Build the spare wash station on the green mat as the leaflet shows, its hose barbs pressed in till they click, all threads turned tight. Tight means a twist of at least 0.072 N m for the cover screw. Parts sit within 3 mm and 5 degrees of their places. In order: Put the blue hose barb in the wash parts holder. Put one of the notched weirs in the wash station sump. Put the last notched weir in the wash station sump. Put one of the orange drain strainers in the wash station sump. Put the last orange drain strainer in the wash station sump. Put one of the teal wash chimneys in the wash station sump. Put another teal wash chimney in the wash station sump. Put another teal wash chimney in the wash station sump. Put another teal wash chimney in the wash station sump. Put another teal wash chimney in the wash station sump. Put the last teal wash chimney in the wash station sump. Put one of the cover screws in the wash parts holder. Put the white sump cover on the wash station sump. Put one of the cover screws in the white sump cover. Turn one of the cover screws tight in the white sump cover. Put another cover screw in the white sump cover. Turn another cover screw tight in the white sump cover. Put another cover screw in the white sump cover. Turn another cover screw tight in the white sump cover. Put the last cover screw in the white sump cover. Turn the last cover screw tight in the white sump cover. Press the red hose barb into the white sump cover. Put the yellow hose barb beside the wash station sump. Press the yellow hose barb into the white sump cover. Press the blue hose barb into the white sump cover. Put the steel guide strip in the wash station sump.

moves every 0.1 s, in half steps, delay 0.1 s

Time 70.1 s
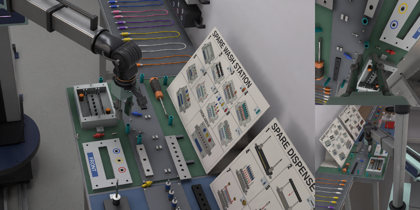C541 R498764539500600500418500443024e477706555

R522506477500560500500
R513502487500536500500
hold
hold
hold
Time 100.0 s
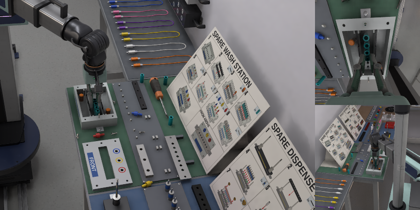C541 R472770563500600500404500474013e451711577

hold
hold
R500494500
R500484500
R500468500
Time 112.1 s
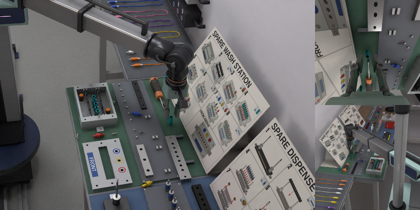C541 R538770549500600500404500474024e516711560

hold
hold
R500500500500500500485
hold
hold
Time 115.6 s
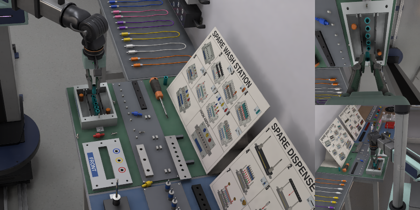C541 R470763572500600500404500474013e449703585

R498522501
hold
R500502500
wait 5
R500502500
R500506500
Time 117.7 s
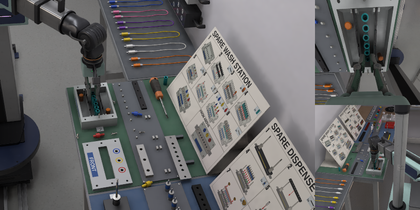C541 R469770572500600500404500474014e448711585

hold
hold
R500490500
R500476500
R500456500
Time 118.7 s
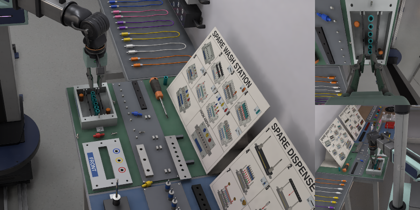C541 R472760573500600500405500467017e450703586

R601506550500442500500
R613512555500434500500
R620514557500430500500
R623514560500430500500
R623514560500430500500
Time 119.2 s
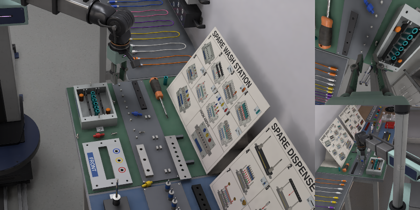C541 R493762583500600500427500432024e468703593

R623512560502430499500
R623512560502428499500
R624512559502428499500
R622512559500430500500
R613512555500434500500
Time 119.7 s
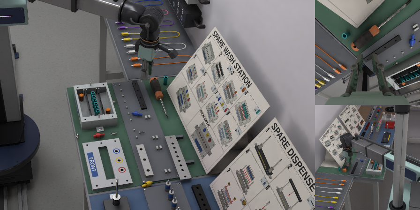C541 R518764596500600500469500405024e492706602

R593510546500446500500
R569508535502460499500
R542504520502476499500
hold
hold
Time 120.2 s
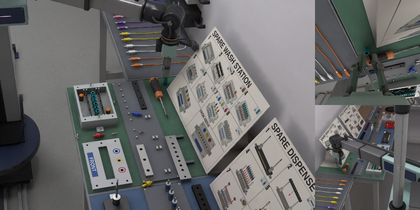C541 R534766603500600500500500400024e509708609

hold
hold
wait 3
R500518500
R500532500499500498500
R501538502
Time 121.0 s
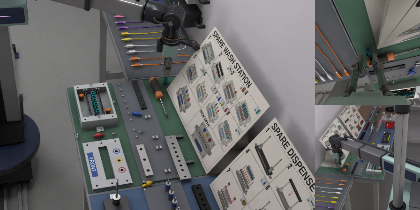C541 R534767604500600501501501400024e510708609

R501532502
hold
R500508500
hold
R500502500500500500485
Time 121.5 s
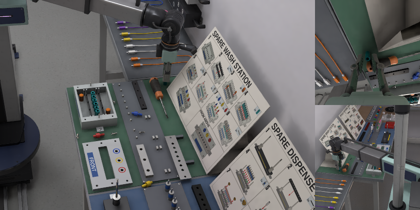C541 R534772604500600500501500400024e510713610

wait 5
R500500500500500500496
hold
hold
R500488500
R500476500
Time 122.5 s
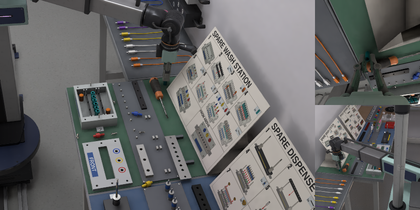C541 R534772604500600500501500400012e510713610

R499454498500502500500
R492442496500504500500
R477444490500512500500
R459458484500522500500
R435472473500538500500
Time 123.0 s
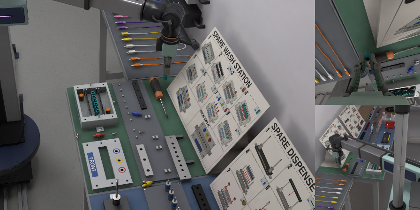C541 R533764603501600500499500400012e509706609

R410482464501550502500
R390486455501562502500
R380486453500566500500
R376484451500570500500
R375484449498570501500
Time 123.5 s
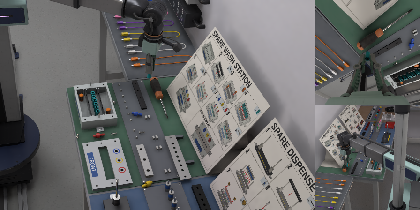C541 R516759596500600500465501406012e492702604

R373484448500572503500
R375486449501572502500
R375486449500572500500
R376486451500570500500
R384490454498564501500
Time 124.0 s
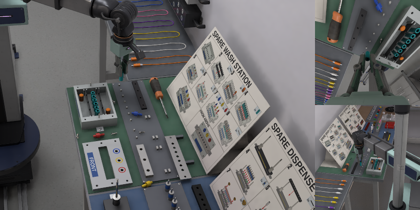C541 R491756586500600501424501435012e467699596

R395500459500558503500
R416524465500548503500
R435550473500536500500
R461564483500522500500
R478562492500512500500
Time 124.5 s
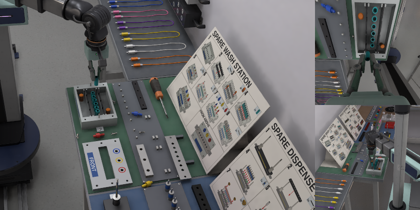C541 R470758577500600500405500468012e449701590

R493544498
hold
hold
hold
hold
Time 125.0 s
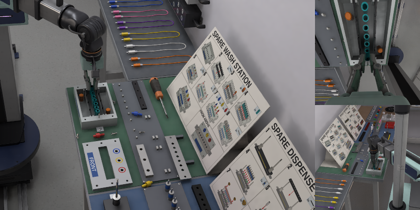C541 R468767576500600500404500473012e447708589

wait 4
R500502500
R501504502
R501508502
R500512500
R500514500
R500514500
R500514500
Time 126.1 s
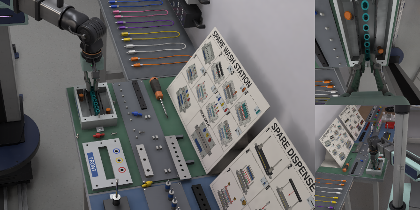C541 R468768577500600500404500473012e447709589

hold
R500508500
hold
hold
R500500500500500500510
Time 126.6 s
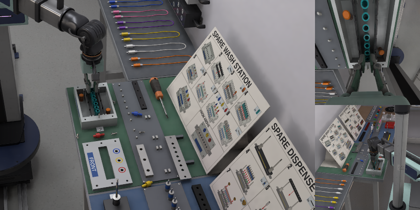C541 R468770577500600500404500473012e447711589

R500500500500500500505
hold
hold
hold
hold
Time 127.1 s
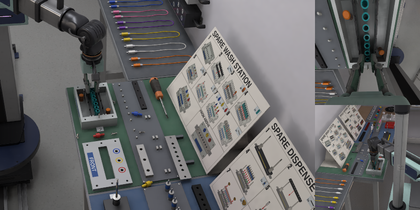C541 R468770577500600500404500473018e447711589

hold
R500490500
R500478500
R500462500
R500450500500502500500
R504450499500512500500
R509458498500524500511
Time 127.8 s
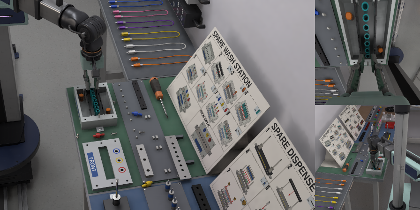C541 R468765576500600500404500474017e447707589

R517478496500542500500
R526496494500558500500
R535512495500576500500
R541520493500592500500
R545524492500602500500
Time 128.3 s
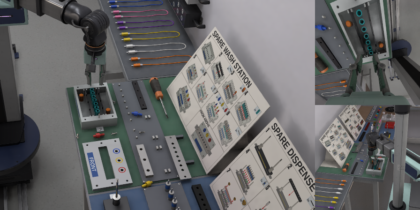C541 R472761576500600500400500503028e450703588

R547524491500606500500
R547524491500606500500
R545522492500606500500
R545522492500604500500
R541520493500598500500
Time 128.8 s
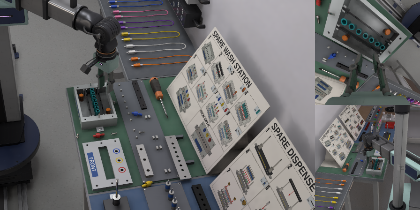C541 R481766574500600500427500568028e459707586

R533518494500580500500
R525512496500558500500
R516506497500534500500
R507502499
hold
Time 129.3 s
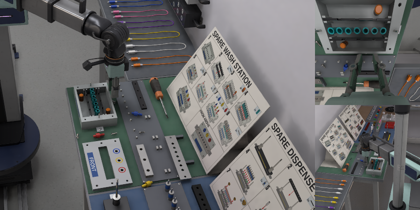C541 R487769573500600500471500596029e465710585

hold
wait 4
R500504500
R500508500
R500512500
R500514500
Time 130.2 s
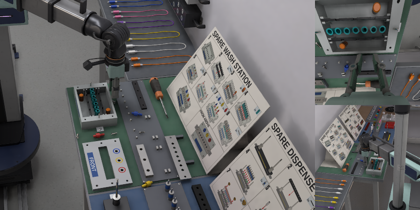C541 R487769573500600500473500596029e466710585

R500514500
R500516500
R500500500
hold
hold
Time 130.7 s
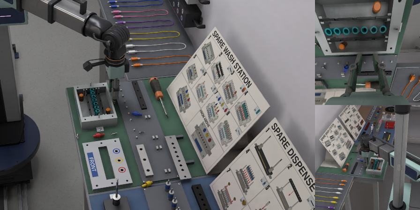C541 R487770573500600500473500596029e466711585

hold
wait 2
R500496500
R502492499
hold
R500494500
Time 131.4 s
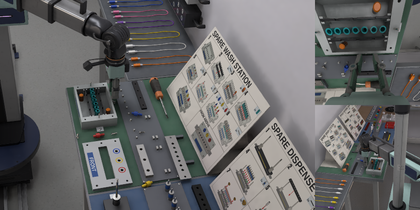C541 R488769573500600500473500596029e466710585

hold
hold
R500500500
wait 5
R501514502
R503530503
R503544503
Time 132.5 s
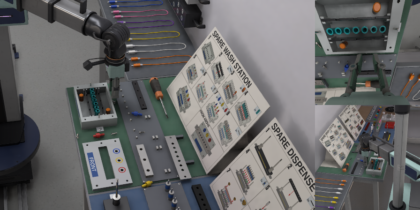C541 R488769573500600500473500596028e466710585

R501548502
R500536500
hold
hold
R500502500
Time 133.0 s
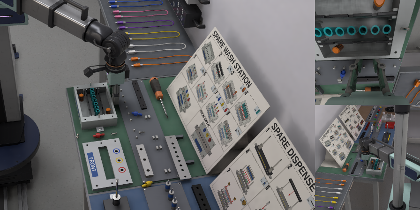C541 R488777573500600500473500596029e466717585

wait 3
R497500500
hold
R496500498
R496500498
R496500498
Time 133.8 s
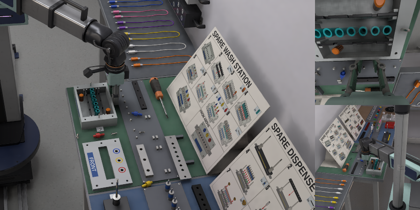C541 R488777573500600500473500596029e466717585

R500500500
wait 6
R500502500
R500508500
R500512500
R500514500
R500510500
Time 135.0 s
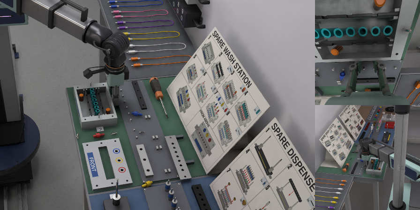C541 R488778573500600500473500596028e466718585

R500506500
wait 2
R500502500502498499490
R500502500502498499490
R500502500500498500490
R498504501500500500480
